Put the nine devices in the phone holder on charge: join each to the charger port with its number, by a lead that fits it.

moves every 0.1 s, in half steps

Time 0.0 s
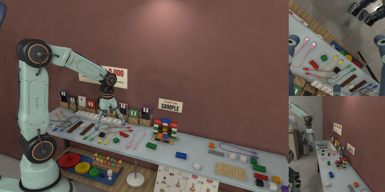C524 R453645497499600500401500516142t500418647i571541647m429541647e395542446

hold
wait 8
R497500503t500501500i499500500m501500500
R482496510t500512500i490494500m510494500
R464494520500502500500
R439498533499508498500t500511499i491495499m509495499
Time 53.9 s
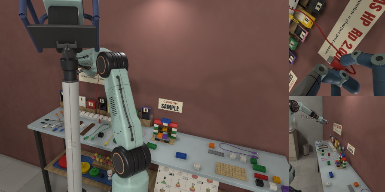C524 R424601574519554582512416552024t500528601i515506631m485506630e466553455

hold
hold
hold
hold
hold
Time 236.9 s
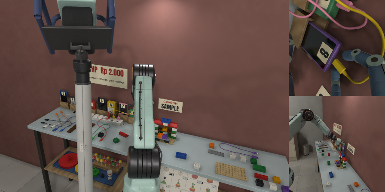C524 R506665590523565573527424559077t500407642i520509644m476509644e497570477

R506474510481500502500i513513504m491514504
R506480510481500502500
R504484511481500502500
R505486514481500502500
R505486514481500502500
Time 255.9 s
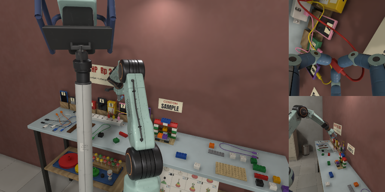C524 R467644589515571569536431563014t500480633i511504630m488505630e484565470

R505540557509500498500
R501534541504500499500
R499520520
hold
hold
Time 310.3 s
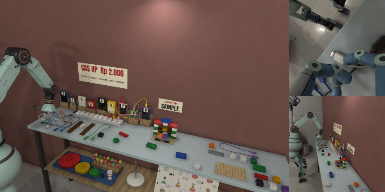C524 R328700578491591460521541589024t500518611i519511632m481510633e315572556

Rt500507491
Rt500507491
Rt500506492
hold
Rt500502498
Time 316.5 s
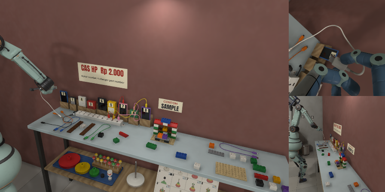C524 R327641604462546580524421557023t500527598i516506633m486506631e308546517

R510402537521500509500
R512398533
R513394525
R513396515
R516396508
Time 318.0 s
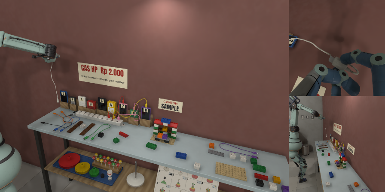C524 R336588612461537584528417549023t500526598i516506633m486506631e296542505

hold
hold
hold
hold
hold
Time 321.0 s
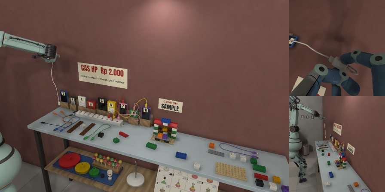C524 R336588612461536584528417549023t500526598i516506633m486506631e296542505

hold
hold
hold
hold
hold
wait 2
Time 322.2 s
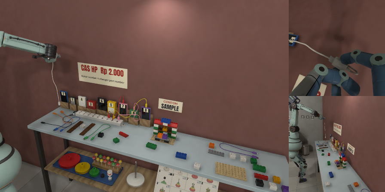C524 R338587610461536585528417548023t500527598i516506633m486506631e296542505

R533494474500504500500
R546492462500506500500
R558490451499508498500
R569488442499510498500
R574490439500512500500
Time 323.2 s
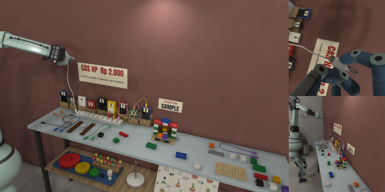C524 R374583580481536591538417541023t500527598i516506633m486506631e302542505

R576502435500518500500
R575504433500518500500
R575506433500518500500
R575508433500518500500
R575510433500518500500
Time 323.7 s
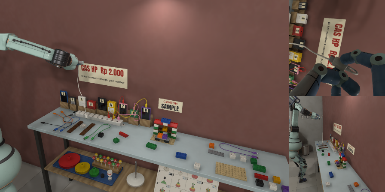C524 R395584562496536593544417534023t500527598i516506633m486506631e311543503

R574512434500518500500
R574514434499518498500
R572516433499516498500
R571518434500514500500
R570520437500514500500
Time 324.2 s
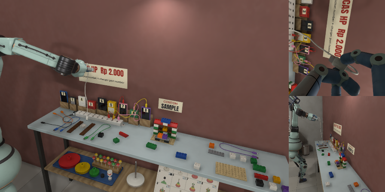C524 R415588544509536593549417528023t500527598i516506633m486506631e324546498

R562520443500512500500
R551516451500510500500
R539514462500506500500
R530510473500504500500
R523508481500504500500
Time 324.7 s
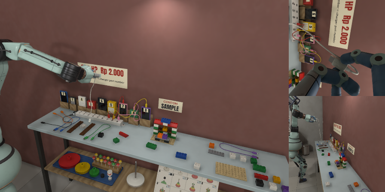C524 R427592533515537592551417525023t500527598i516506633m486506631e334551494

R515506484
R511504487
R506502495500502500500
hold
R500500500
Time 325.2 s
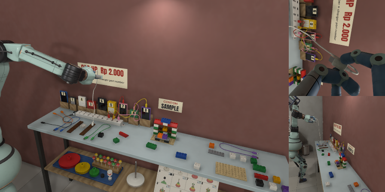C524 R429593531516537592551417524023t500527598i516506633m486506631e336552492

hold
R500500500
hold
hold
hold
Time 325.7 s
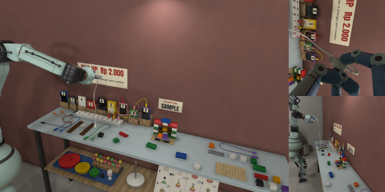C524 R429593531516537592551417524023t500527598i516506633m486506631e336552492

hold
hold
hold
hold
hold
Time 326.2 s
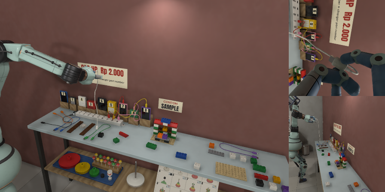C524 R429593531516537592551417524023t500527598i516506633m486506631e336552492

hold
hold
hold
hold
hold
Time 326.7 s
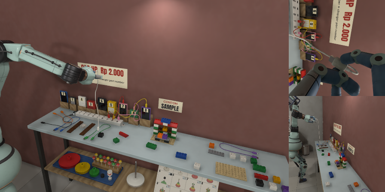C524 R429593531516537592551417524023t500527598i516506633m486506631e336552492

hold
hold
hold
hold
hold
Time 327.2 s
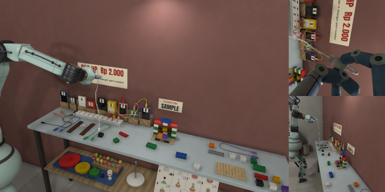C524 R429593531516537592551417524023t500527598i516506633m486506631e336552492

hold
hold
hold
hold
hold
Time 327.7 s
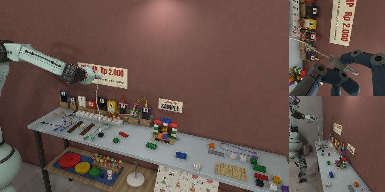C524 R429593531516537592551417524023t500527598i516506633m486506631e336552492

hold
hold
hold
hold
hold
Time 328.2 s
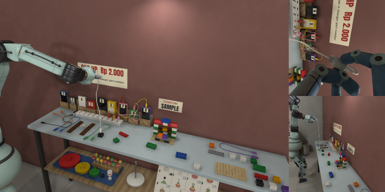C524 R429593531516537592551417524023t500527598i516506633m486506631e336552492

hold
hold
hold
hold
hold
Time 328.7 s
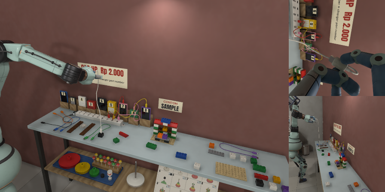C524 R429593531516537592551417524023t500527598i516506633m486506631e336552492

hold
hold
hold
hold
hold
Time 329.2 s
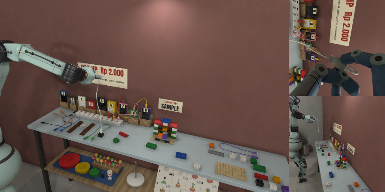C524 R429593531516537592551417524023t500527598i516506633m486506631e336552492

hold
hold
hold
hold
hold
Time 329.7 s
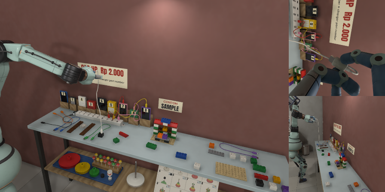C524 R429593531516537592551417524023t500527598i516506633m486506631e336552492

hold
hold
hold
R505510496
R508522494
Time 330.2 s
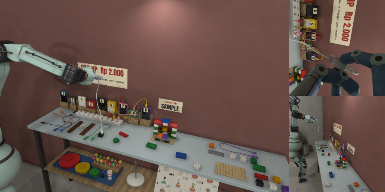C524 R430594530516537592551417524023t500527598i516506633m486506631e337552492

R511528492
R511530492
R510530493
R509532496
R508534497
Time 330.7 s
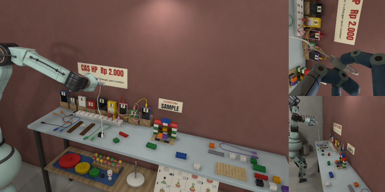C524 R433603529516536592551417524023t500527598i516506633m486506631e341554491

R508532497
R506532498
R507534500
R511538512
R516544525
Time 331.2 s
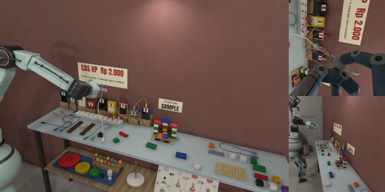C524 R435613530516537592551417524023t500527598i516506633m486506631e345557491

R521556539
R525564548499500498500
R527566554
R527562557498500497500
R526560560494500492500
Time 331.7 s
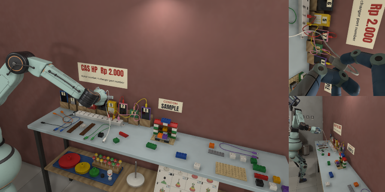C524 R442630544516538591549417526023t500527598i516506633m486506631e354564495

R525558561492500489500
R520560562489500488500
R516560563488500487500
R510562565485500483500
R503564562484500482500
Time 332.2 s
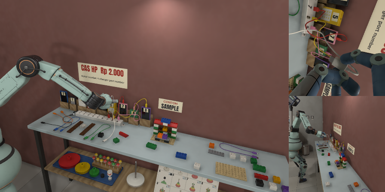C524 R446647561521545587538415536023t500527598i516506633m486506631e360571504

R497562561485500483500
R493562562485500483500
R490562561484498482500
R485562565484498482500
R481560566485500483500
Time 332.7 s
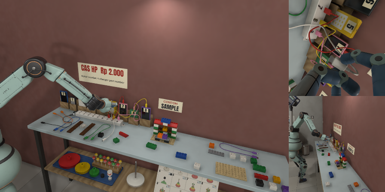C524 R444664578527553580523415548023t500527598i516506633m486506631e360575515

R475558565487500485500
R467556563487500485500
R461552563488500487500
R459544557491500491500
R461538548495500494500
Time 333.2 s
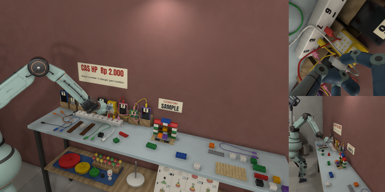C524 R434678594533558575513419557023t500527598i516506633m486506631e358578527

R468530538496500495500
R476522528
R486510515
hold
R498500501
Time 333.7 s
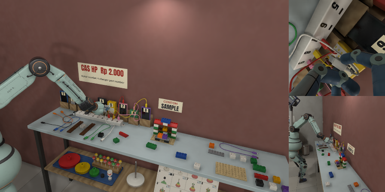C524 R430682599534558574512419558023t500527598i516506633m486506631e356579531

hold
R500502503
R495510516503498498500
R488522531506498495500
R482532540510498493500
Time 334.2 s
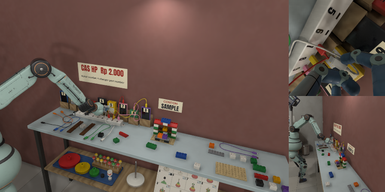C524 R428685603534555576510417555023t500527598i516506633m486506631e356581533

R482538543511498492500
R486538532510498493500
R492532520506498495500
R497516510
hold
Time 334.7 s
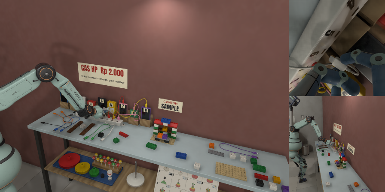C524 R425692610535549580505414550023t500527598i516506633m486506631e359590539

R499500498
hold
R500500500
R500500500502500499500
R502506499512500496500
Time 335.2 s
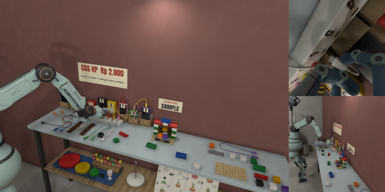C524 R425692610535547581504413549023t500527598i516506633m486506631e359590539

R502514496523502494500
R504518495520502493500
R503516498
R500514500
R498512501
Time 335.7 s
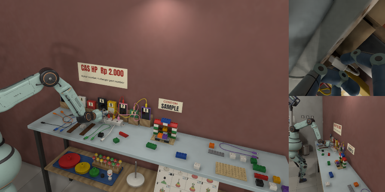C524 R426696609538537585502408539023t500527598i516506633m486506631e363597539

hold
R500502500
Rt500500498
hold
Rt500500499
R498502501
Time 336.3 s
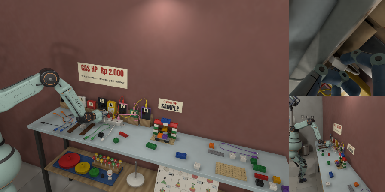C524 R426697609538537585502408539023t500526596i516506633m486506631e363597540

R497506502t500500501
R497508502t500500501
R500508500498500501500
R502506499489500505500t500500503
R502504499477500509500t500500505
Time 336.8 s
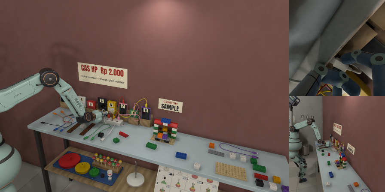C524 R425698609537540584503409542025t500527597i517507634m487509631e362597540

R500500500473500510500t500500505m507496495
R499500498471500511500t500501502
R498500497469500512500t500500497
R498500497471500511500t500500498
R500500497480500507500
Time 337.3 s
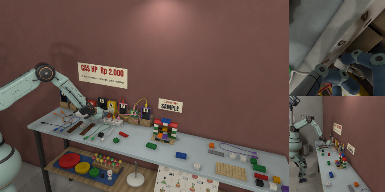C524 R425698608532564570511424564025t500527599i516507634m486508631e358589540

hold
hold
hold
R500502500495500504500t500481520i500503499m497502502
R500500500491500504500t500453533i502504499m495503503
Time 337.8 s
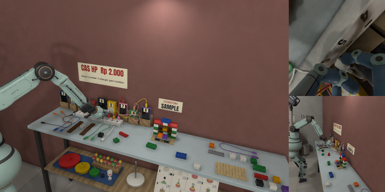C524 R425698608530568567512428568023t500525604i516507633m486508631e357588540

R498500501489500505500t500456528i502505499m494504503
R501496502489500505500t500469515i503504499m495503502
R501498502490502510500t500479508i501501500m496503501
R502490503491504511500t500480508
R505482506494506512500t500479508m498501500
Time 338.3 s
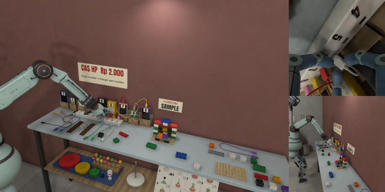C524 R425696608526576559518436575027t500481631i519512633m480512634e355586540

R507474510494506512500t500487505i500499500
R506476508492506516500t500497502m500500499
R505484506492506516500t500506499
R504494505494506509500t500509497m502499499
hold
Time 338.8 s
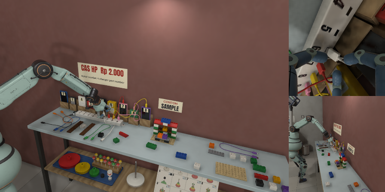C524 R426691610521582553530443577031t500475634i519511633m480512633e355586541

hold
Rt500502500m501499500
R498500501t500504500i495497500m505497500
R497500512t500511500i491495500m509495500
R493500525t500502498i495497498m504497498
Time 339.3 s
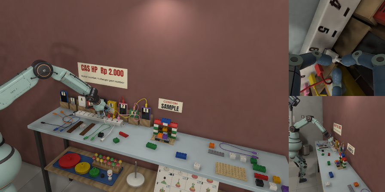C524 R425691612521583553530444577016t500484633i514508633m486508633e354586541

R494500519t500502500i497498500m503498500
Rt500503500i497498500m504500501
Rt500503501
Rt500504500m504502501
R502502499t500503498i495497497m506501497
